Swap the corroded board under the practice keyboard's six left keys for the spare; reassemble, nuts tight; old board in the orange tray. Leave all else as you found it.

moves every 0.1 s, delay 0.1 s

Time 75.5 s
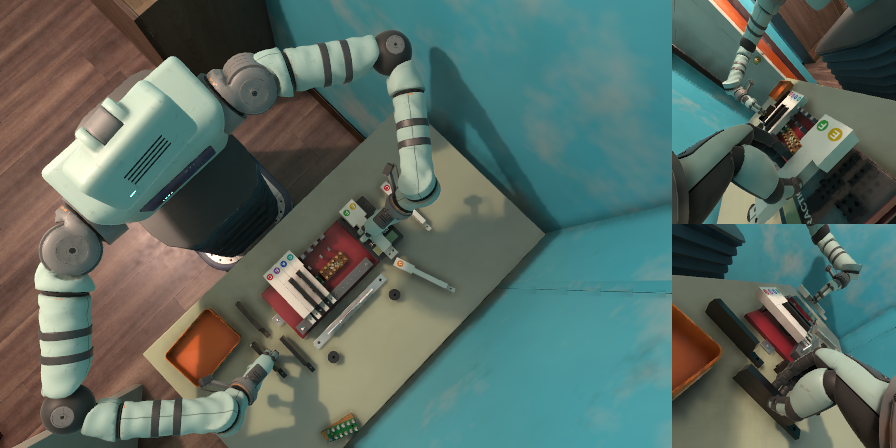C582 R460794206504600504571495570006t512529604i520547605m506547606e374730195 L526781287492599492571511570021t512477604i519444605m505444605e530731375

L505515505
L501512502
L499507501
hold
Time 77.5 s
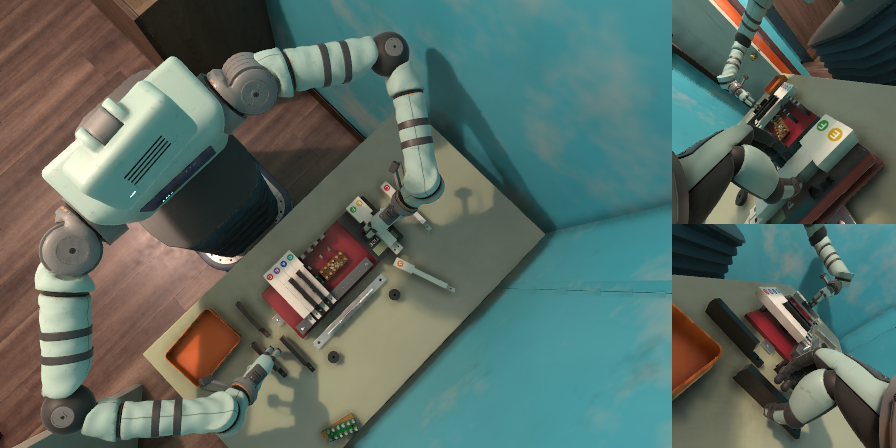C582 R460794206503600504571495570025t512521604i520558605m506558606e374730195 L528788289492599493571510570021t512477604i519444605m505444605e530733375

R501477504500507500500
R506476510500512500500
R510479515500517500500e502480499
R513484519500518500500e506479500 Le501498497
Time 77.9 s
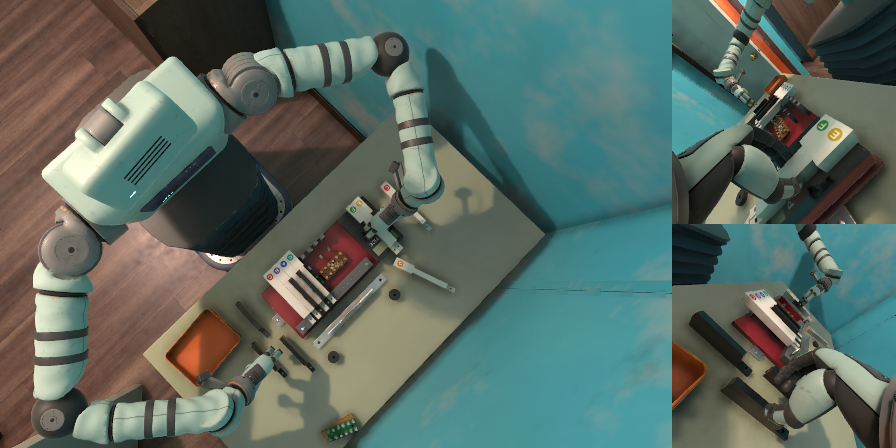C582 R461786208504600503579495562025t512520604i520558605m505558605e372725195 L528788289492599493571510570021t512477604i519444605m505444605e530733375

R514488522500518500500
R515491523500518500500 Li500507498
R515493524500518500500
R515494523500518500500
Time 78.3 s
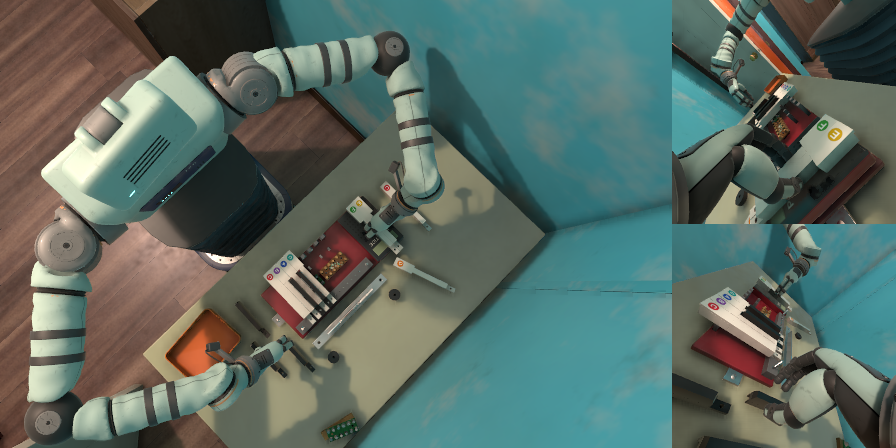C582 R469781218504600502594496535025t512520604i520558605m505558605e378714195 L528788289492599493571510570020t512477604i520444605m505444605e530732375

R515495524501519500500
R515496524501519500500
R516497523500519500500
R516498522500519499500
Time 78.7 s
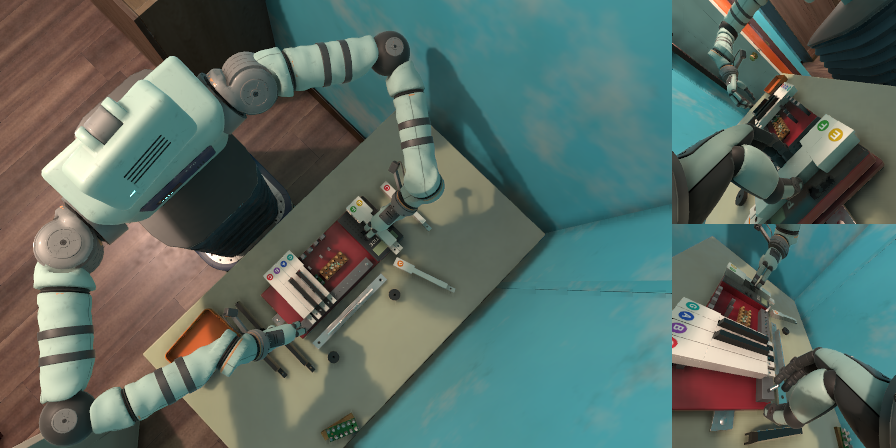C582 R476780228504600501600496508025t512520604i520558605m505558605e389714196 L528788289492599493571510570020t512477604i520444605m505444605e530732375

R516498523500518499500
R516498523500519500500e536504510 Li499507498
R516498523500519500500e538502513
R516499524500518499500e537502515
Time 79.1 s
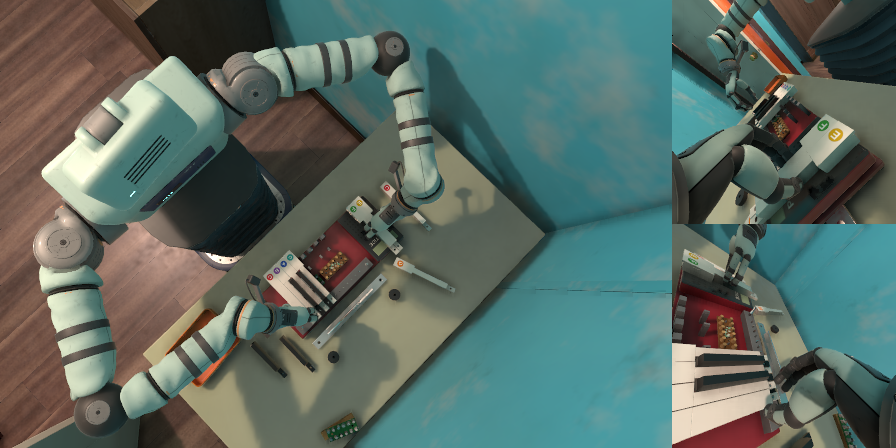C582 R483780238504600500598496480025t512520604i520558605m505558605e403716200 L528788289492599493571510570020t512477604i520444605m505444605e530733375

R515499524501518499500
R515499523501519500500 L499498500
R515500523500519500500
R515500523499518500500
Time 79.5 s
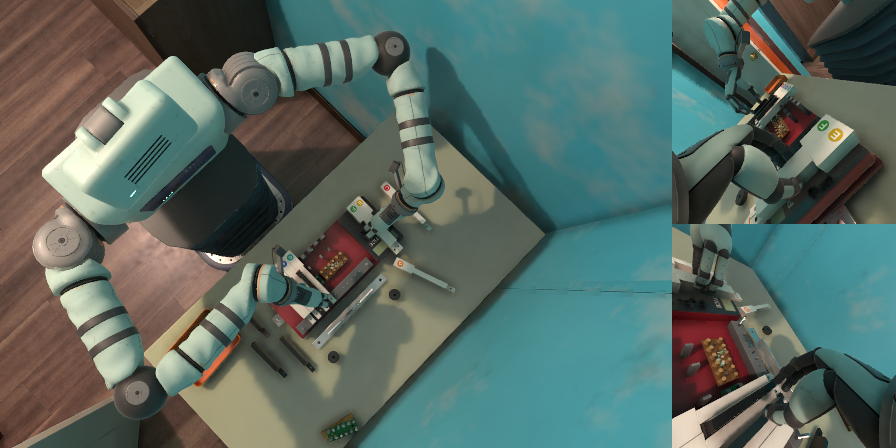C582 R490780247504600500590496456025t512520604i520558605m505558605e416716206 L528788289492599493571510570020t512477604i520444605m505444605e530732375

R515501523500518500500
R515503523500518500500 Lt502485496
R514504522500518500500
R512505519500518499500
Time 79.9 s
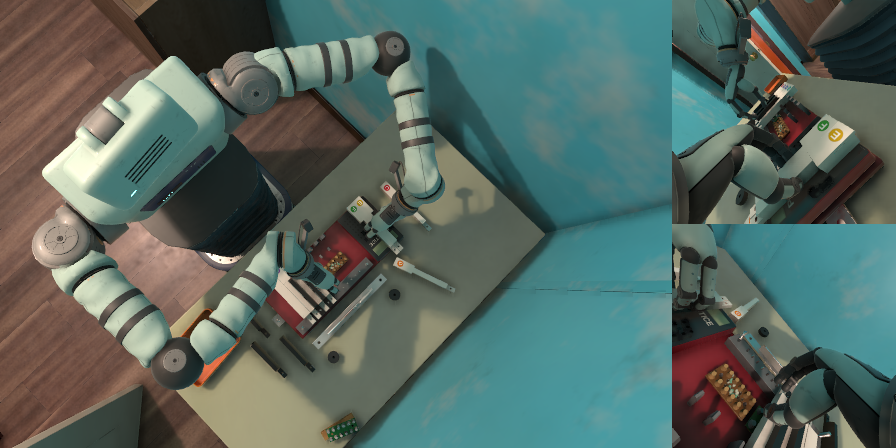C582 R498782259503600498572497431025t512520604i520558605m505558605e434715223 L528788289492599493571510570020t512477604i520444605m505444605e530732375

R509508514500516499500
R504514508500511500500
R500516503500506500500
R499510500500503499500
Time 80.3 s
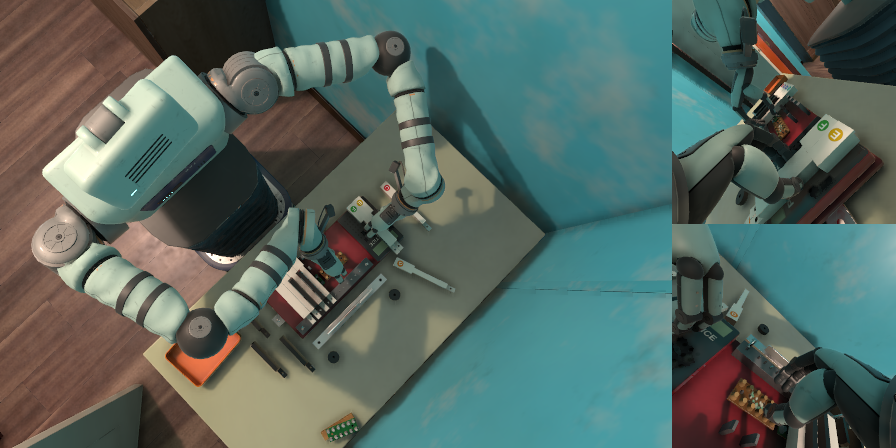C582 R502786264502600497557497418025t512520604i520558605m505558605e440717231 L528788289492599493571511570020t513477604i520444605m505444605e530732375

R499502500
hold
hold
hold
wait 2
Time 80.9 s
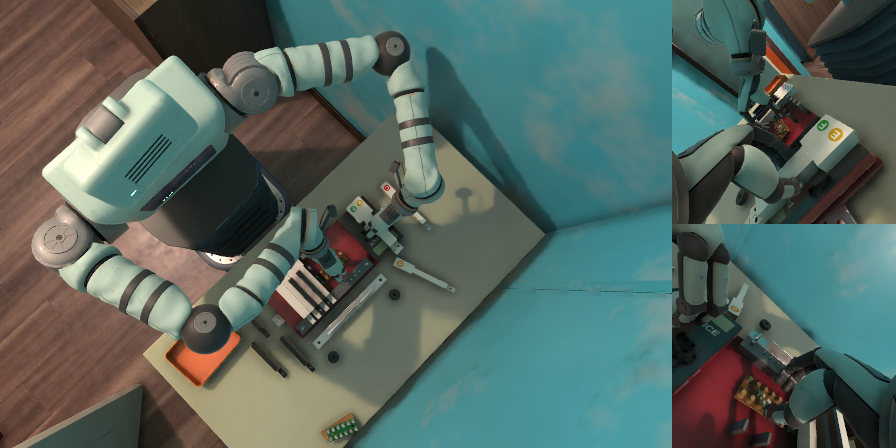C582 R502789264503600497555496417025t512520604i520558605m505558605e441719232 L528788289492599493571511570020t513477604i520444605m505444605e530732375

hold
hold
R498499500
hold
R498498500
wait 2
R498501500
R498504500
R498506500
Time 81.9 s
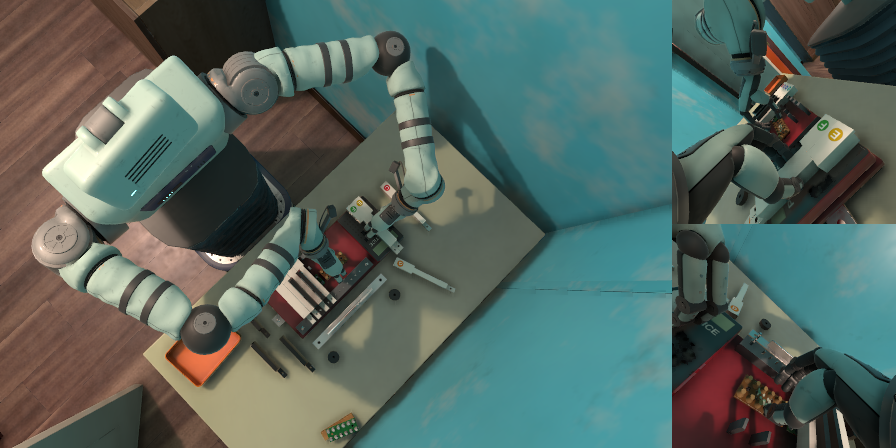C582 R501790264503600497555496417025t512520604i520558605m505558605e441720232 L528788289492599493571511570020t513477604i520444605m505444605e530732375

R498507500 Lm500506498
R498506500
R499505500
hold
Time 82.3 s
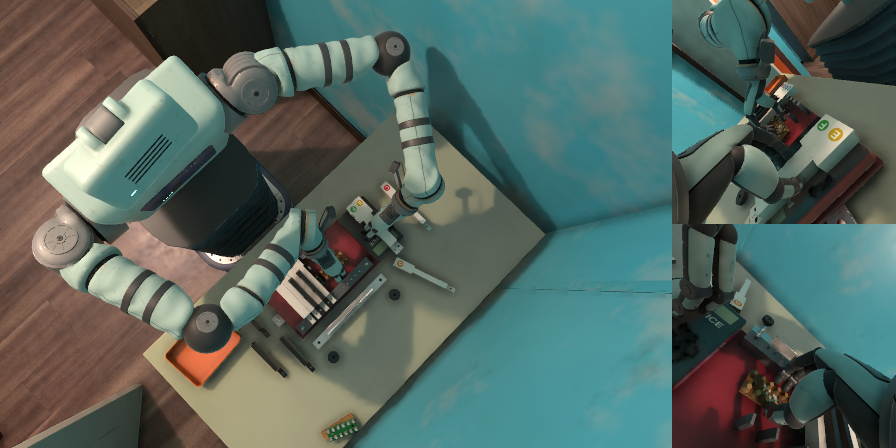C582 R501793264503600497555496417025t512520604i520558605m505558605e441721233 L528788289492599493571511570020t513477604i520444605m506444605e530732375

hold
R498499500m500500501
hold
Rt501503500i500497500m500499501
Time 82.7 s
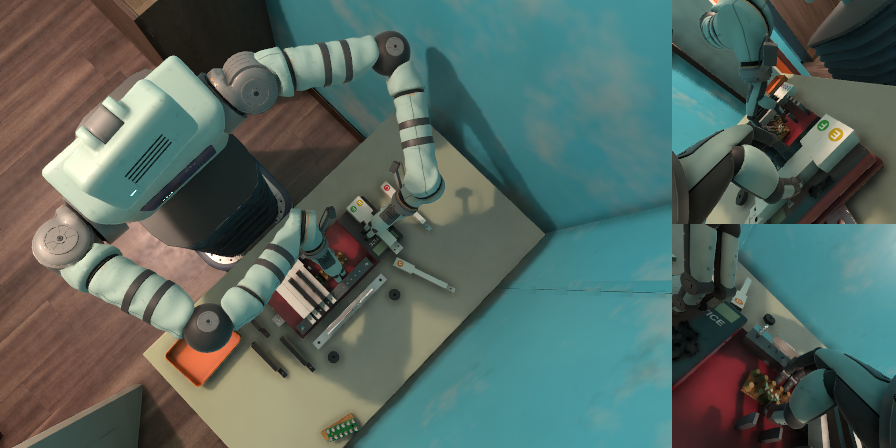C582 R501793264503600497555496417025t512520604i520558605m505558605e441722233 L528788289492599493571511570020t513477604i520444605m506444605e530732375

Rt501505500i500495500m500495500
Ri500495500
Rt500505500i500494500m500495500
Rt500501500i500499500m500499500
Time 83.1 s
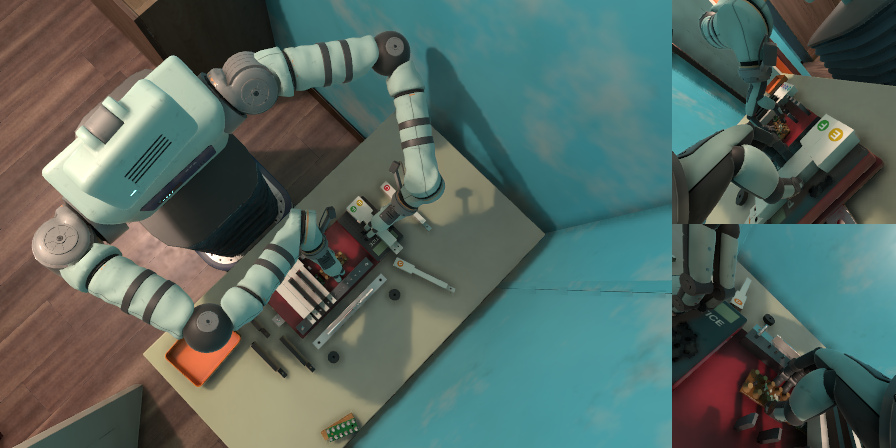C582 R501793263503600497555496417018t513524605i521553606m505555606e441722233 L528788289492599493571511570020t513477604i520444605m506444605e530733375

Rt500505499i499498499m500497499
Rt501507498i499497499
R498498500t501508498i499495499m500495499 Li498507498
R498496500
R499494500m500494498 Li499507498
R499494501
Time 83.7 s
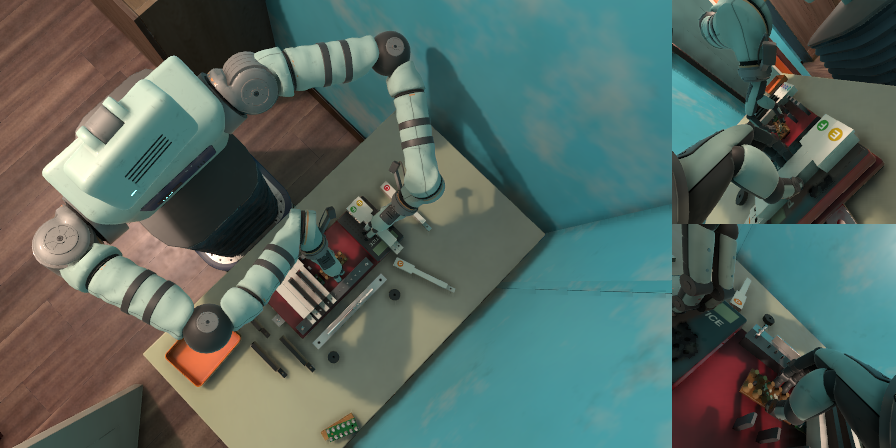C582 R501793263503600497555496417017t513525605i520553606m506555606e441721232 L528788289492599493571511570020t513477604i519444605m506444605e530732375

R498495501
R498496500
hold
R499497500
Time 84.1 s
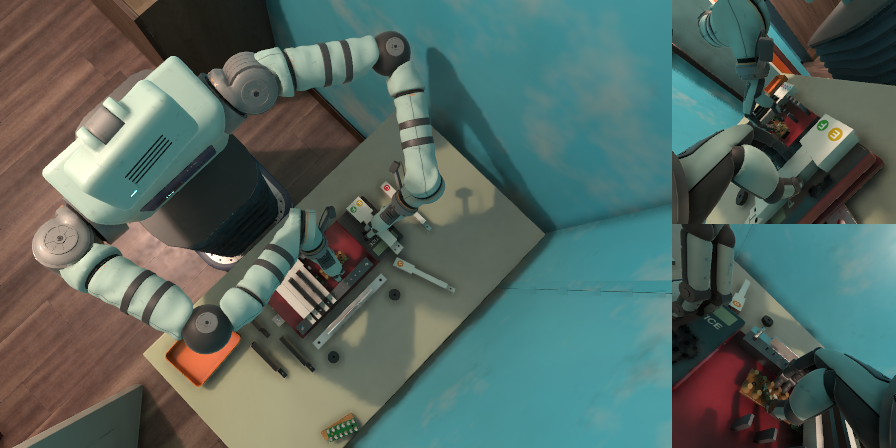C582 R501792264503600497555496417017t513524605i520552606m506555606e441720232 L528788289492599493571511570020t513477604i520444605m506444605e530732375

hold
hold
hold
R499494500
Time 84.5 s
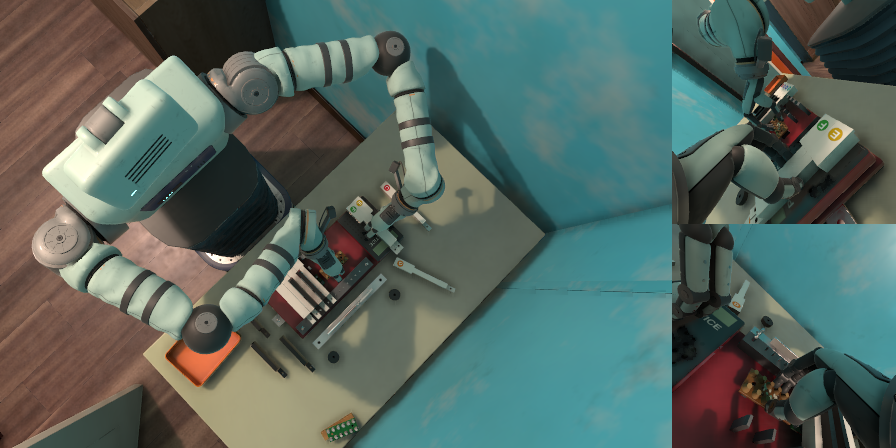C582 R501791264503600497555496417017t513524605i520552606m506555606e441720232 L528788289492599493571511570020t513477604i520444605m506444605e530732375

R498487500
R498478500500499500500
R497473499500498501500
R490477495500493500500
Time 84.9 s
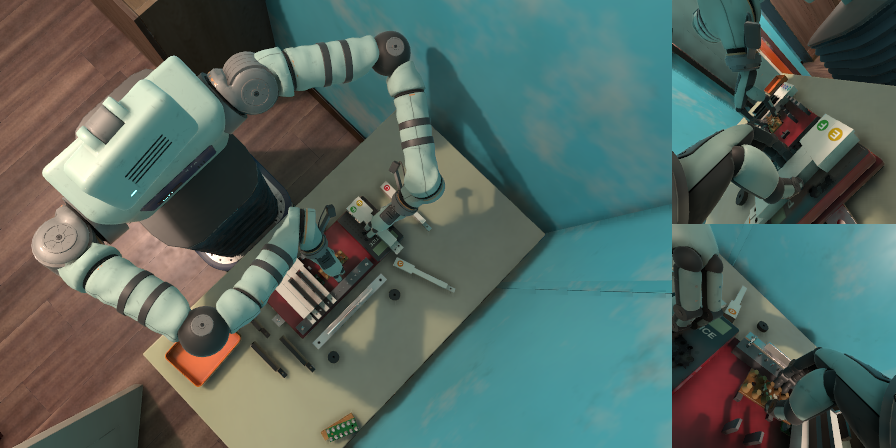C582 R501785264503600497556496417017t513524605i520552606m506555606e440717232 L528788289492599493571511570020t513477604i520444605m506444605e530732375

R482485490500489500500
R471490483500487500500
R463492477500486500500t500507498i500498499m499495498
R457493473500487501500
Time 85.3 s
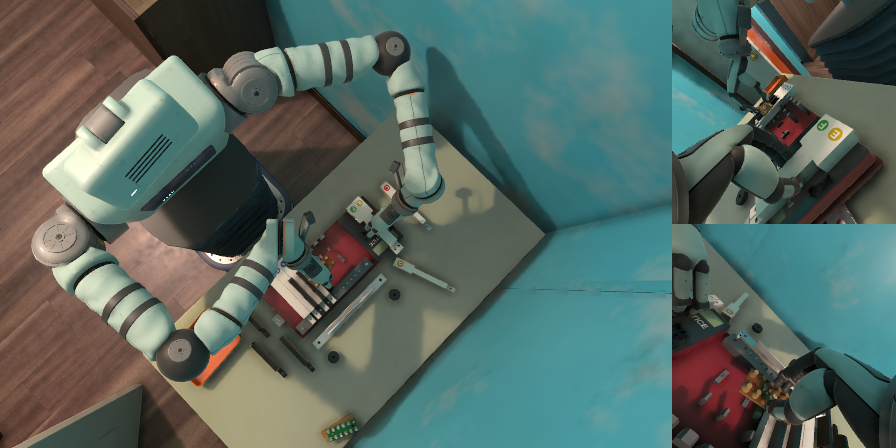C582 R490779256504600498571496430017t513524605i520552606m506555605e428711217 L528788289492599493571511570020t513477604i520444605m506444605e530732375

R453495471500487501500
R452497471500487501500
R452498471500486501500
R453498471500486501500
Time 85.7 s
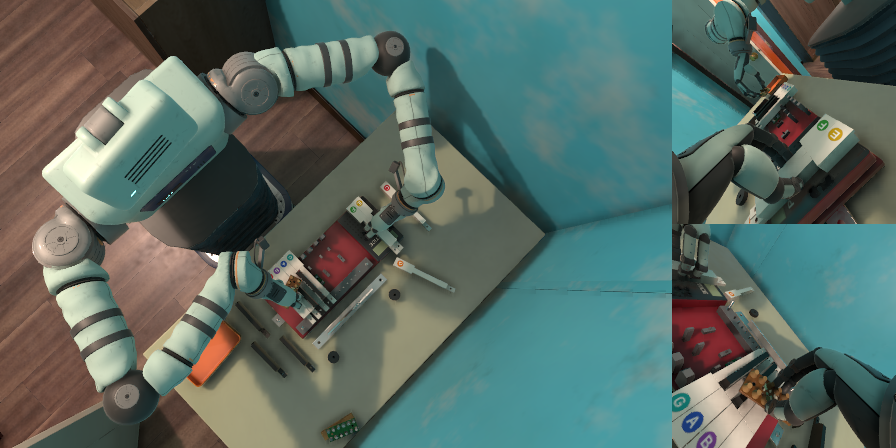C582 R470777244504600499584496446017t513524605i520552605m505555605e404712201 L528788289492599493571511570020t513477604i520444605m506444605e530733375

R452499471500487501500
R452500471500487501500
R455500472500487501500e424491497
R466501478500490501500e446481504
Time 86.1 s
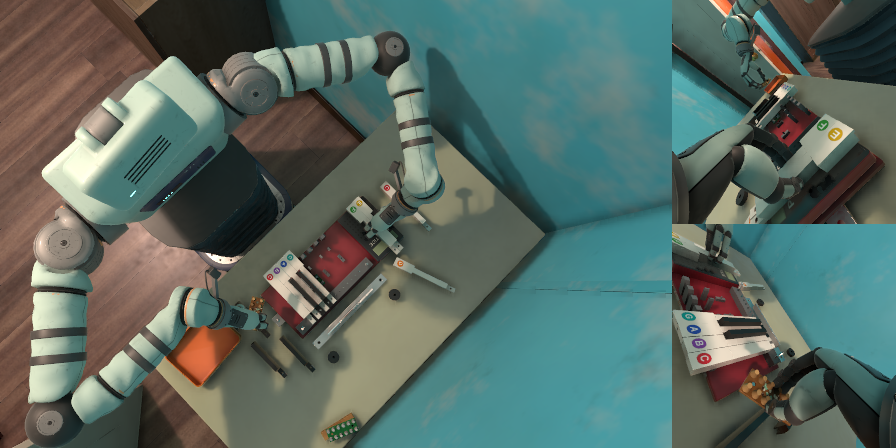C582 R449777231503600499593497464017t513524605i520552605m505555605e371710195 L528787289492599493571511570020t513477604i520444605m506444605e530733375

R478501487500494500500e479465509 Le501501497
R483500490500495500500e495452513
R483500490500496501500e494462512
R482500490500496501500e486481509
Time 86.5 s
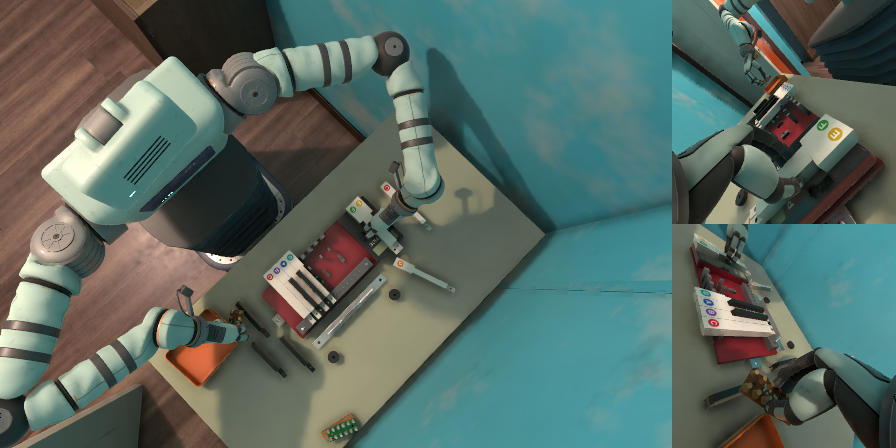C582 R442778226504600499596496472017t513524605i520552605m505555605e364698199 L528788289492599493571511570020t513477604i520444605m506444605e530733375

R477502487500494501500e471499507
R468505480500490501500e452511511
R463508477500487501500e448514515
R467511480500487501500e460513514
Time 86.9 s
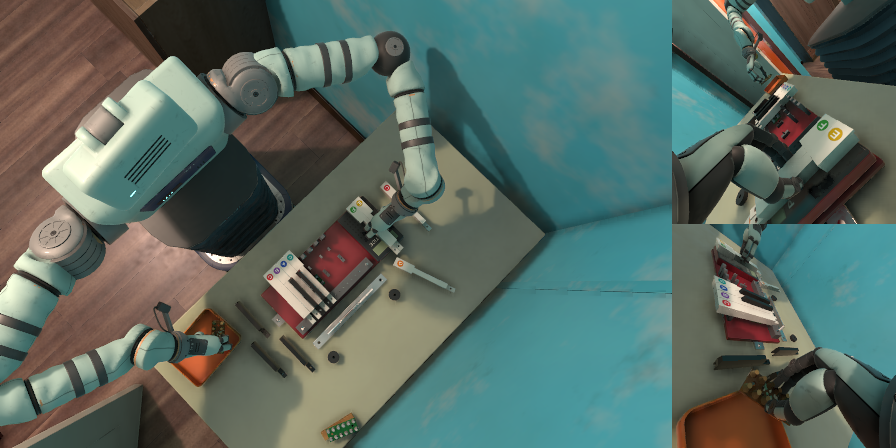C582 R430780219503600500599497484017t513524605i520552605m505555605e350696204 L528788289492599493571511570020t513477604i520444605m506444605e530732375

R475513486500486501500e478508509
R484516491500486501500e494506502
R492513494499489500500e504502497
R496506498499494500500
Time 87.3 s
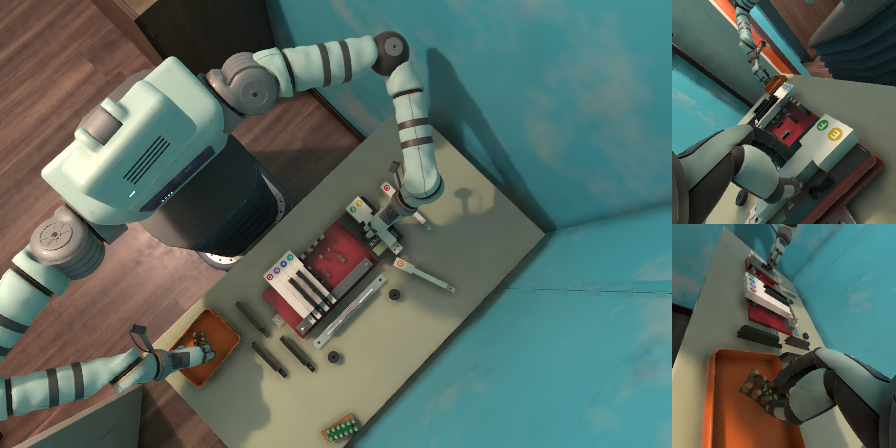C582 R421787213503600501600497505017t513524605i520552605m505555605e338700208 L528788289492599493571510570020t513477604i520444605m506444605e530732375

hold
hold
Rt499507498
hold
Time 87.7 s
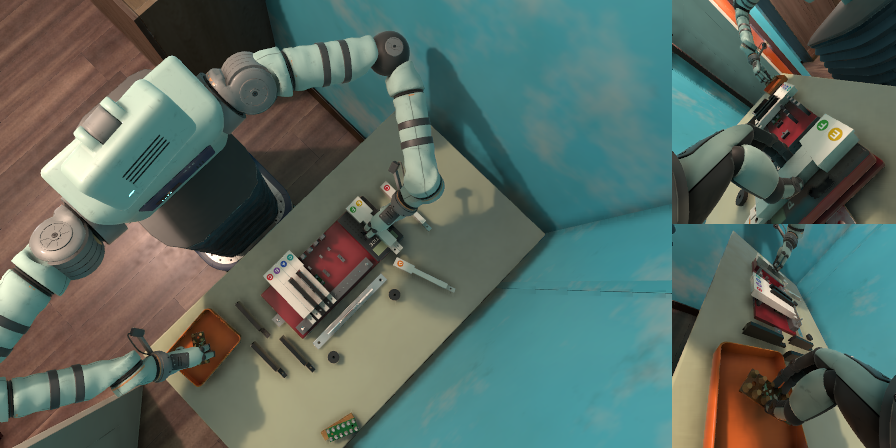C582 R420788213503600501600497506017t513524605i520552605m505555605e338700208 L528787289492599493571510570020t513477604i520444605m506444605e530732375

hold
R500499501
hold
R500499501
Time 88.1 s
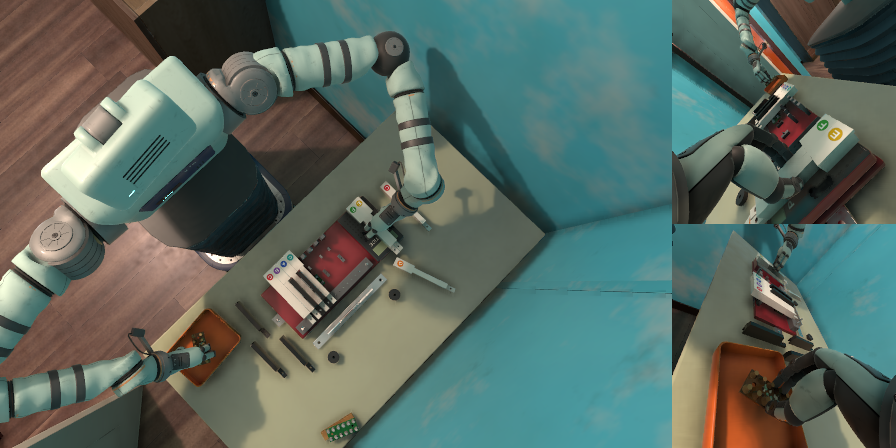C582 R421788213502600501600498506017t512524604i520552605m505555605e338700208 L528787289492599493571510570020t513477604i520444605m506444605e530732375

hold
hold
R499502501
R499505502
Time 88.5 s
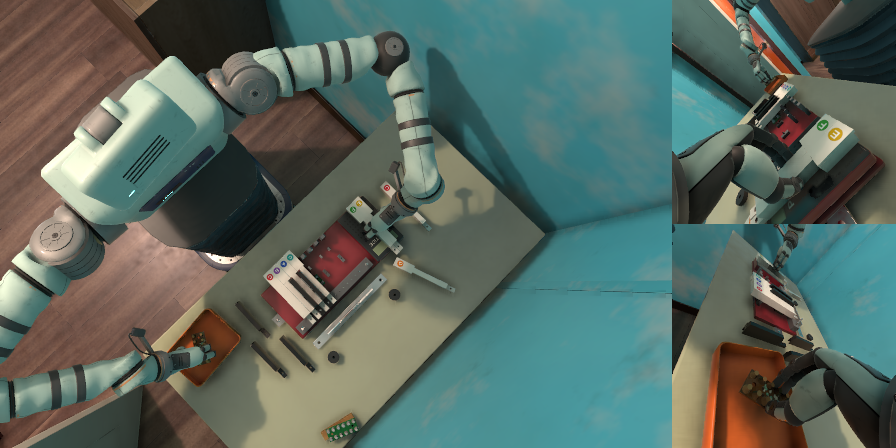C582 R421788213502600501600498506017t512524604i520552605m505555605e338700207 L528787289492599493571510570020t513477604i520444605m506444605e530732375

R499506502
R499507501
R499511501
R499513501
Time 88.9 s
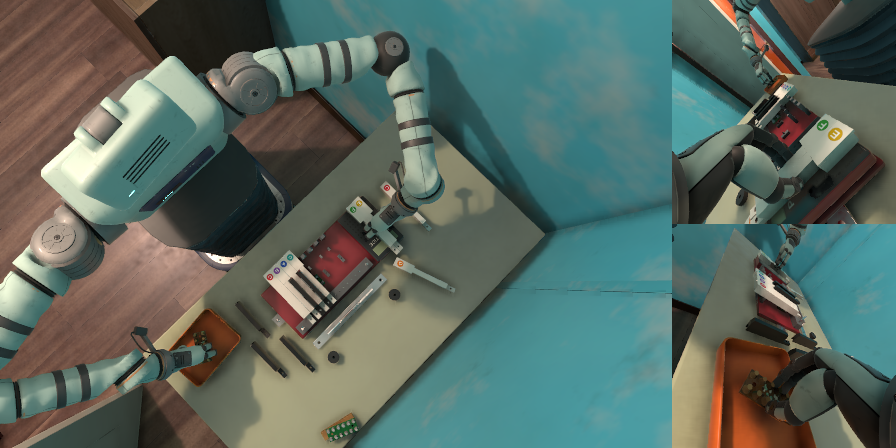C582 R421792213502600501600498506017t512524604i520552605m505555605e340701206 L528787289492599493571510570020t513477604i520444605m506444605e530732375

R499511501
R499508501
hold
hold
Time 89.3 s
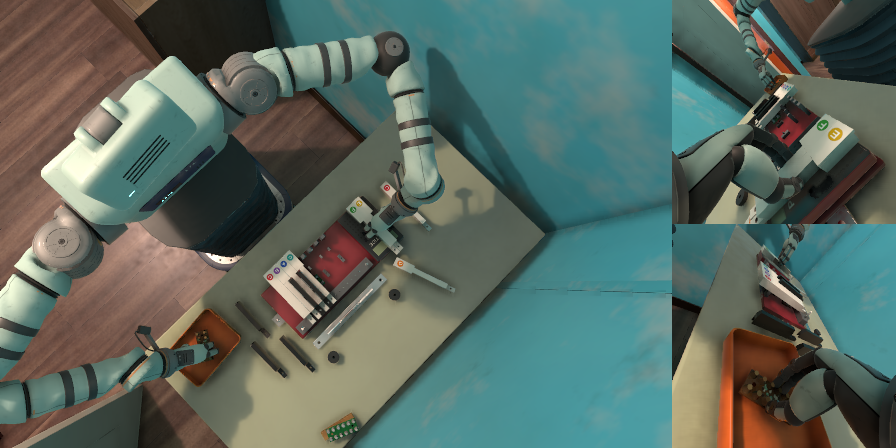C582 R421797213502600501600498506017t512524604i520552605m505555605e342705204 L528787289492599493571510570020t513477604i520444605m506444605e530732375

hold
R498499501 L498499502 B501500500
R496499504 L496499504 B504500500
R494499506 L494498506 B507500500
R494499507 L494499507 B510500500
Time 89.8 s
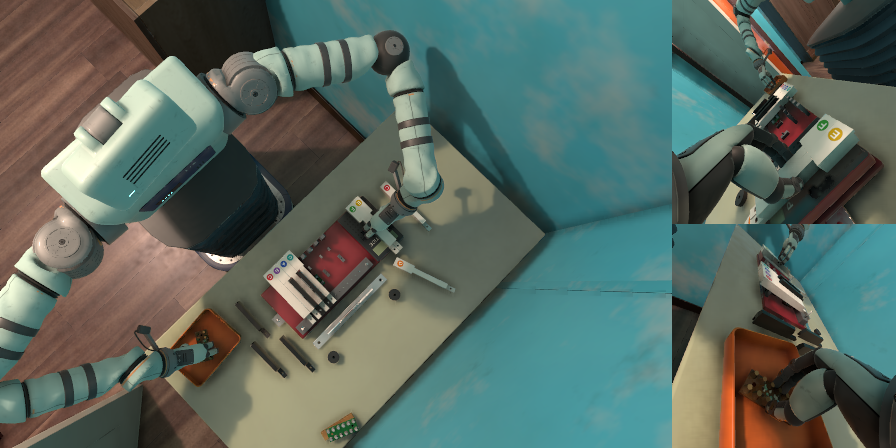C582 R420797214502600501600498506017t512524604i520552605m505555605e342705204 L528787289493599493571510570020t513477604i520444605m506444605e531732375

R494499507 L493499507 B511500500
R494499506 L494499506 B509500500
R495498505 L495498505t501485496 B506500500
hold
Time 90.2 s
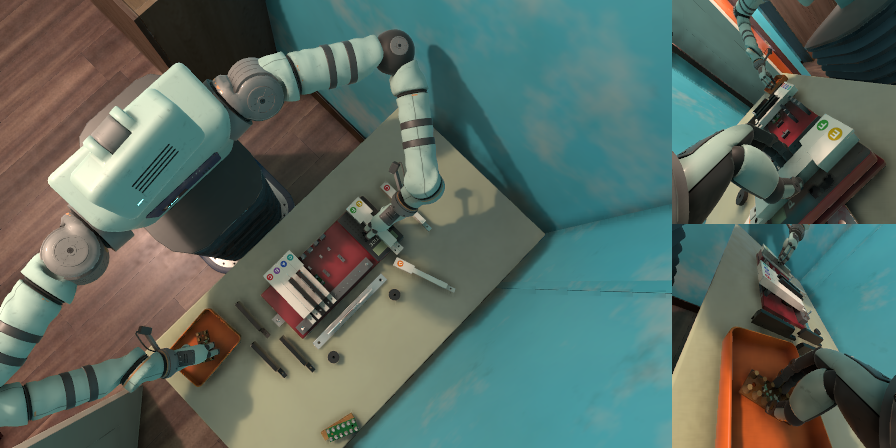C582 R421797213502600501600498506017t512524604i520552605m505555605e342705202 L528788288492599493571510570020t513477604i520444605m506444605e533731375

hold
hold
hold
hold
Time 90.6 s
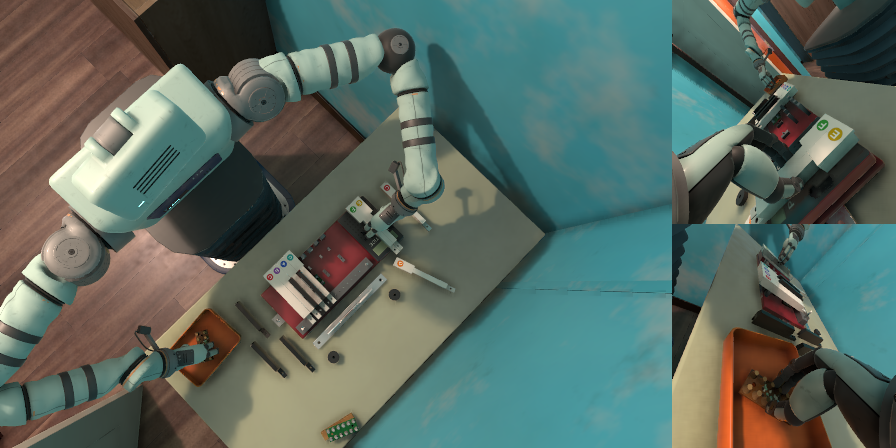C582 R420797213502600501600498506017t512524604i520552605m505555605e342705202 L528787289492599493571510570020t513477604i520444605m506444605e533731375

Rt500505499i500499500m500497499
Rt500501500m500499500
Rt500499500i500501500m500501500
Rt500498500i500502500m500502500
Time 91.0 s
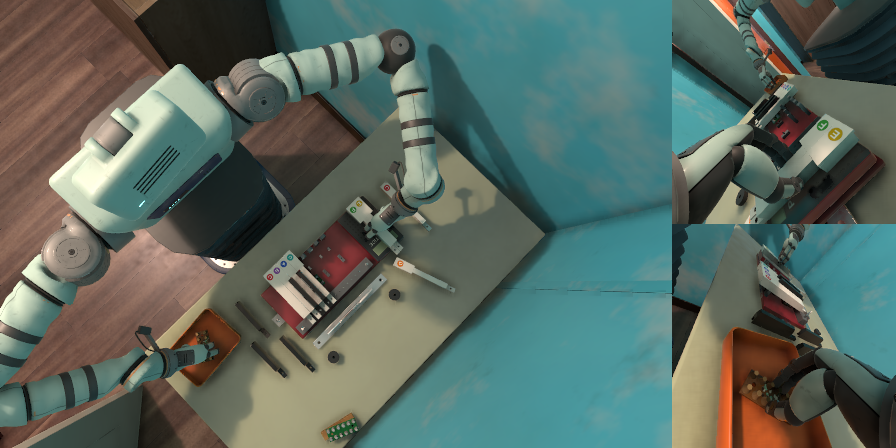C582 R421797213502600501600498506018t512523605i520553606m505555606e342705202 L528787289492599493571510570020t513477604i520444605m506444605e533731375

Rt500498500m500503500
Rt500497500i500503500m500503500
Rt500498500i500504500
hold
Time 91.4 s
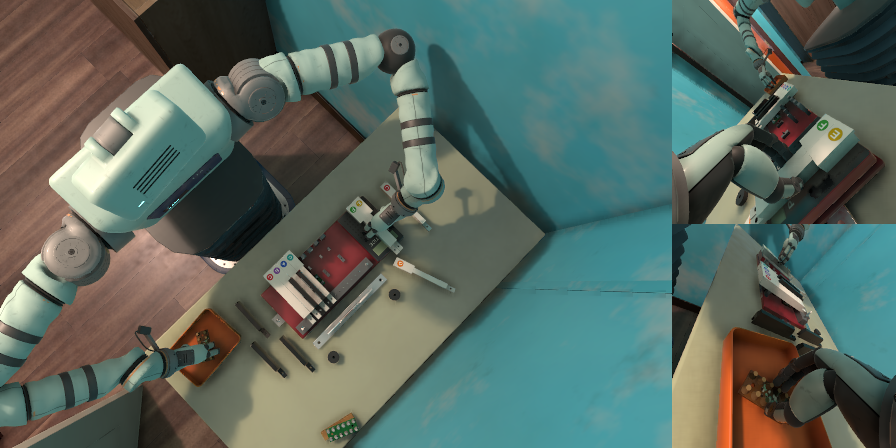C582 R421797213502600501600498506023t512521605i520555606m506558606e342705202 L528788289492599493571510570020t513477604i520444605m506444605e533731375

hold
Rt501500500
R500496501
R500488500500502500500
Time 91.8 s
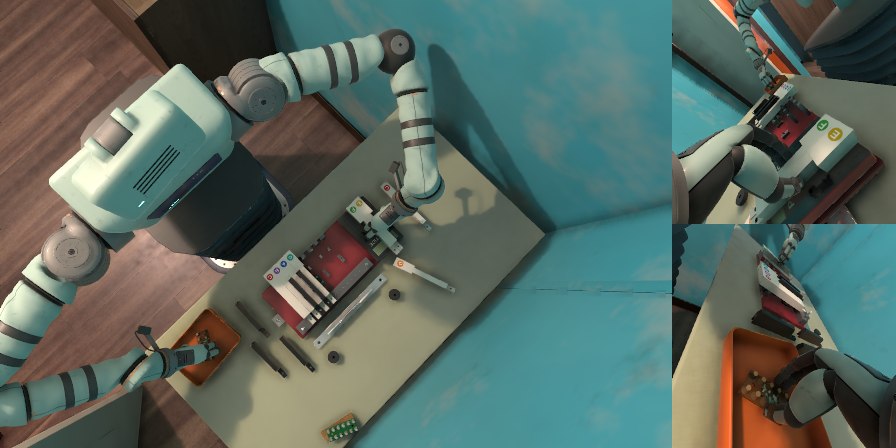C582 R421797213502600501600498506026t512520605i520558606m506559606e342705202 L528788289492599493571510570020t513477604i520444605m506444605e533731375

R503483498500505500500
R511485495500509500500
R520489489500511500500
R529492483499512500500
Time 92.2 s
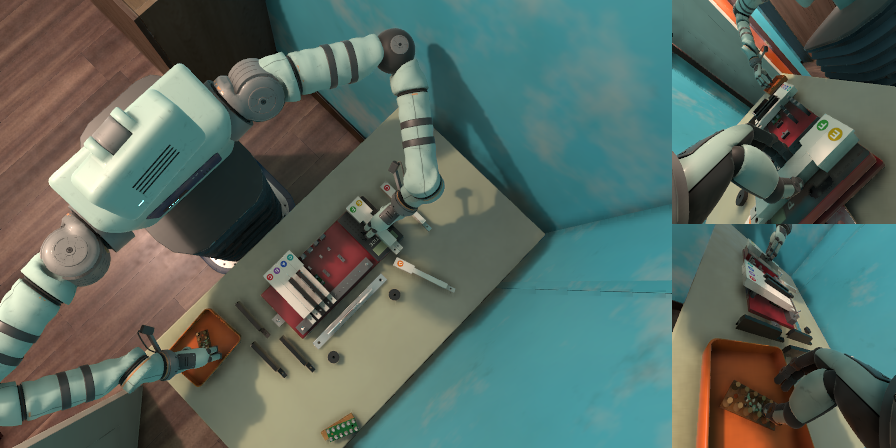C582 R424791211502600501600498496026t513520605i520558606m506559606e341704203 L528787289492599493571510570020t513477604i520444605m506444605e533731375

R536493479499513500500
R541494477500513499500
R544495476499513499500e541503484
R545496475499513499500e546504487
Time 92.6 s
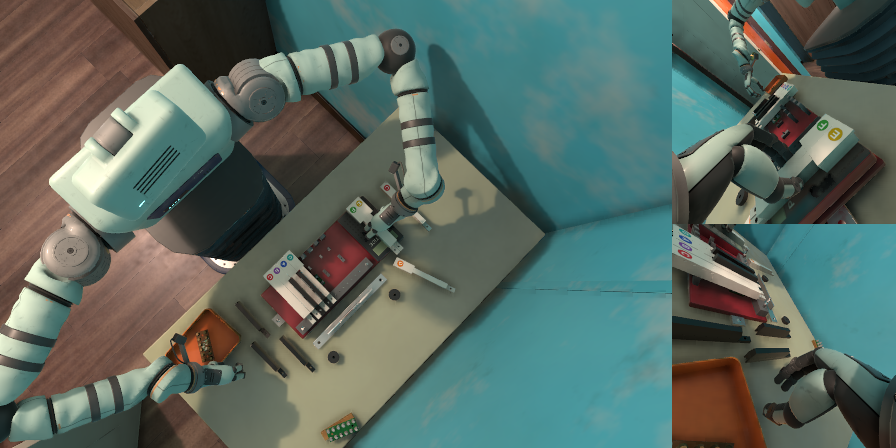C582 R443789200502600500597498475026t513520605i520558606m506559606e358705195 L528787289492599493571510570020t513477604i520444605m506444605e533730375

R545496475499513499500e546503490
R544497475499513499500e546504493
R544498475499513500500e544507495
R544498474499513500500e545508498
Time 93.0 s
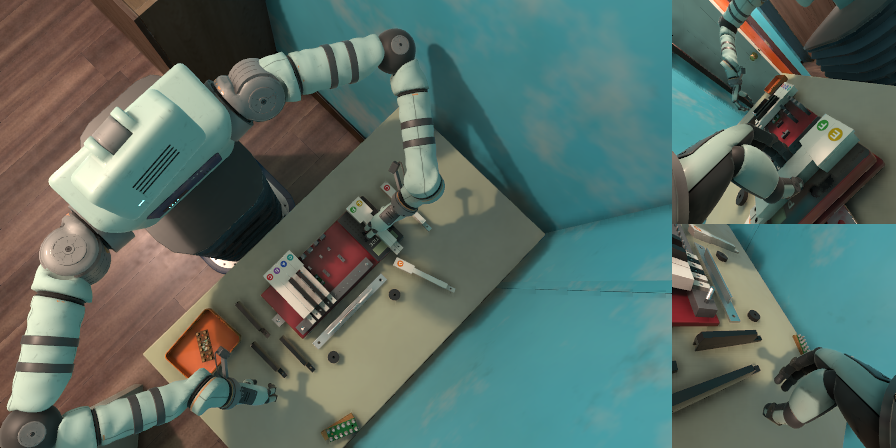C582 R460788190502600499591498459026t513520605i520558606m506559606e372706192 L528788289492599493571510570020t513477604i520444605m506444605e533730375

R544498474499513499500e545508501
R544498475499513499500e546509504
R544499475499513500500e549509508
R544499475498513500500
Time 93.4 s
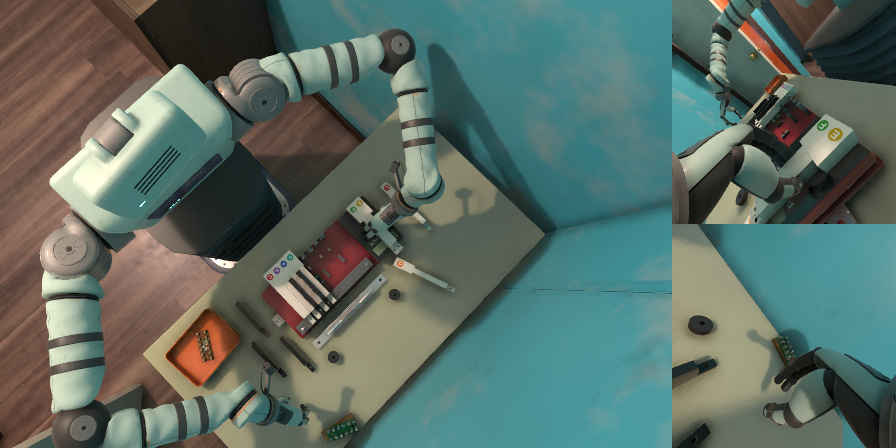C582 R483788178501600499580499440026t513520605i520558606m506559606e397710194 L528787289492599493571510570020t513477604i520444605m506444605e533730375

R543499475498513499500
R539500477499512499500
R534501479499512499500
R527502483498513499500
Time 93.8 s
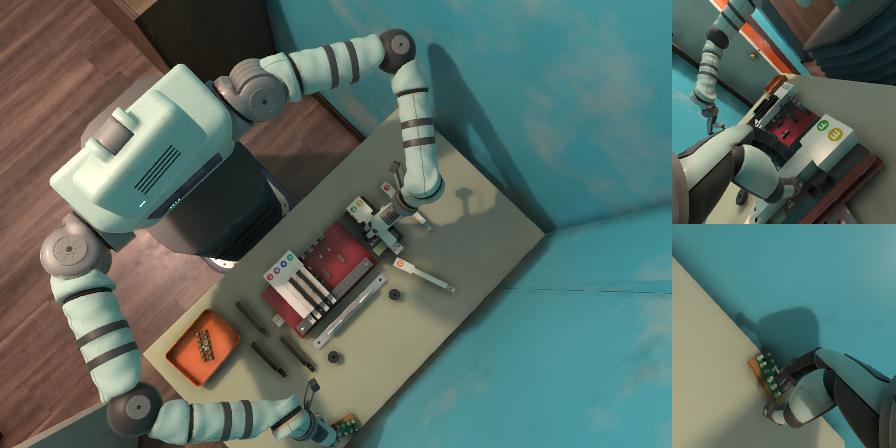C582 R500789168501600499567498426026t513520605i520558606m506559606e416717200 L528788289492599493571510570020t513477604i520444605m506444605e533730375

R521502488498513499500
R513504492499511500500
R506505496499508500500
R501502498
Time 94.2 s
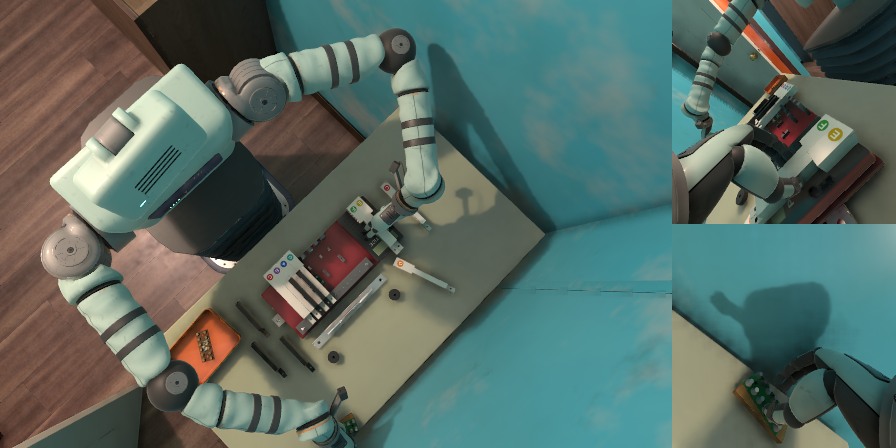C582 R507791164501600498555498416026t513520605i520558606m506559606e425723206 L528788289492599493571510570020t513477604i520444605m506444605e533730375

R498500499499502499500
R498499500
hold
hold
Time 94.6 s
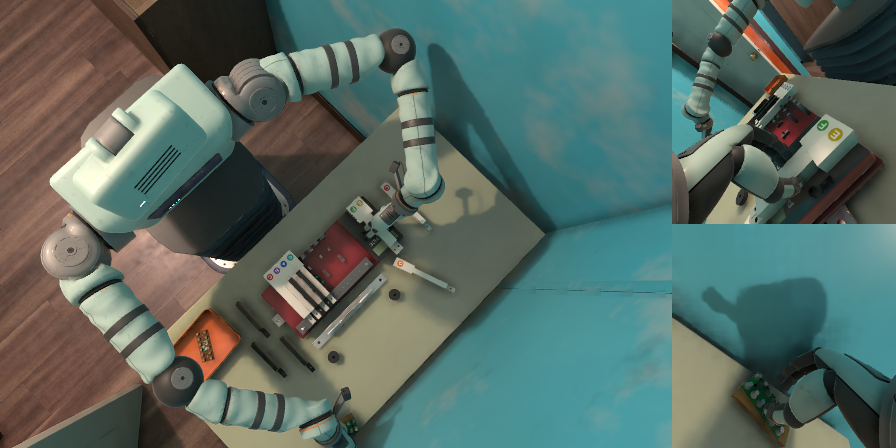C582 R508792163501600497552497415026t513520605i520558606m506559606e427724208 L528788289492599493571510570020t513477604i520444605m506444605e533730375

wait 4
R497498501
R496498501
hold
hold
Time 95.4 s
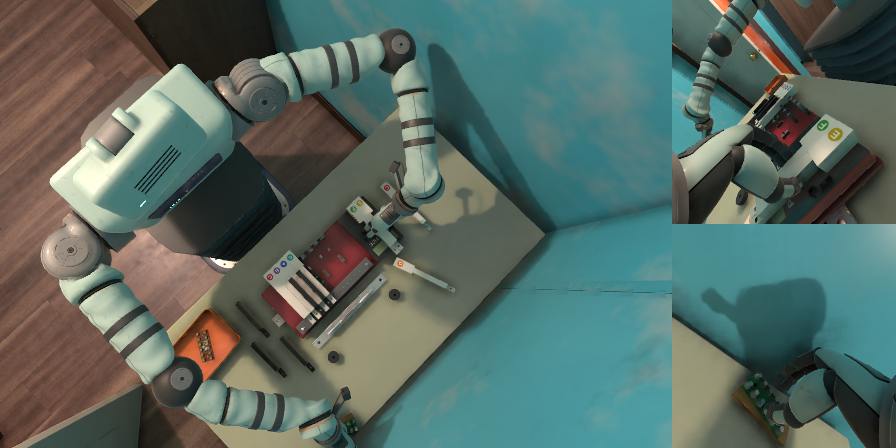C582 R507792163501600497552496415026t513520605i520558606m506559606e427724208 L528788289492599493571511570020t513477604i520444605m506444605e533730375

R498501500
R498504499
R498506500
R498507501
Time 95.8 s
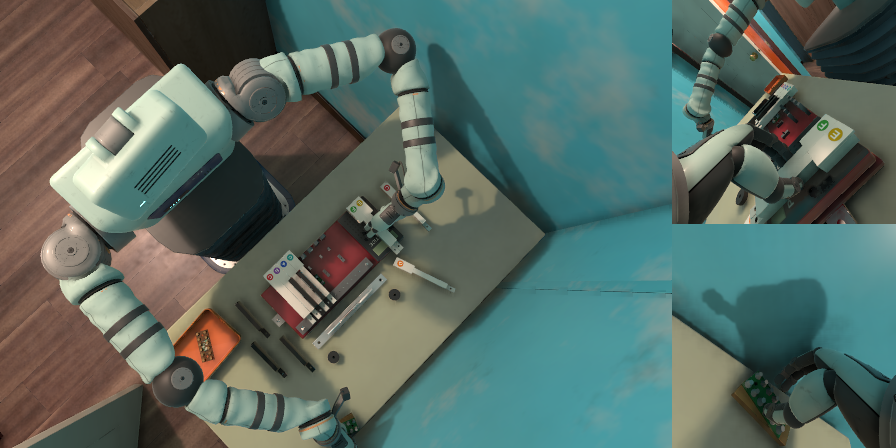C582 R507793163501600497552497415026t513520605i520558606m506559606e427726208 L528788289492599493571511570020t513477604i520444605m506444605e533730375

R498506501
R498503500
R498501501
R498500501
